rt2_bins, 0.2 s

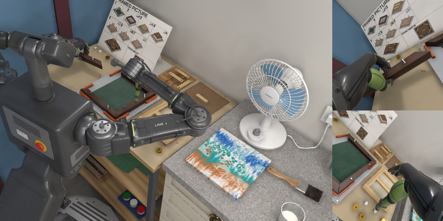R 412 -137 201, 0 0 -100, 100 0 0, 96, tips 15 -12 123, 21 106 124, 4 106 125, -13 107 122, -28 104 102. L 563 333 93, 30 0 -95, -95 0 -30, 22, tips 16 -27 125, 23 -64 125, 6 -63 125, -10 -42 56, -22 -42 51. Base. Camera -531 -720 1191, 64 32 -70, 52 -85 8

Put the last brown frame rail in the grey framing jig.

0 128 128 128 128 128 128 0 128 128 128 128 128 128 128 128 128 128 128 128 128 128 128 125 114 132 127 129 84 237 128 128 128 128 128 128 128 128 128 128 128 128 128 128 128 128 128 128
